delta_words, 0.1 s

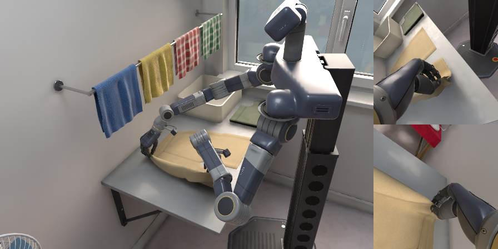R -254 976 1198, -11 98 13, -77 0 -64, 0, tips 17 42 123, 21 58 126, 4 56 125, -13 51 122, -27 52 109. L 52 910 958, -11 98 -18, -49 -21 -85, 0, tips 18 -46 122, 24 -59 125, 4 -56 124, -12 -53 121, -27 -55 109. Base. Camera 1808, -4 56 83, 100 7 0

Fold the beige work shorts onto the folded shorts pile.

R right 0 close 1t499512495i499489495m500495498r500500500l500500500 L right 0t501474485i496519492m500508496r500500500l500500500 B500499500
